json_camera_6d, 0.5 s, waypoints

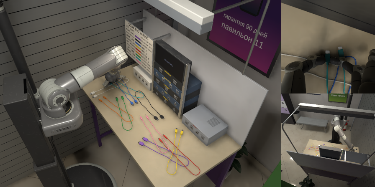R -242 -82 2028, -20 45 87, 69 -57 46, 12, tips 0 -19 157, 30 124 157, 0 16 160, -30 124 157. Camera 1338, 0 -73 -69
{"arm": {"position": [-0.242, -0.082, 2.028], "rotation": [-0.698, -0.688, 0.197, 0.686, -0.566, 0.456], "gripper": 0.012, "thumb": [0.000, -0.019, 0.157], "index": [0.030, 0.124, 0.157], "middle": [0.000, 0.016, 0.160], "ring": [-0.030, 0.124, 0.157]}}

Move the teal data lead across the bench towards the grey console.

{"arm": {"position": [-0.242, -0.081, 2.029], "rotation": [-0.700, -0.687, 0.195, 0.686, -0.569, 0.454], "gripper": 0.000, "thumb": [0.000, -0.016, 0.156], "index": [0.030, 0.109, 0.169], "middle": [0.000, 0.009, 0.157], "ring": [-0.030, 0.112, 0.167]}}
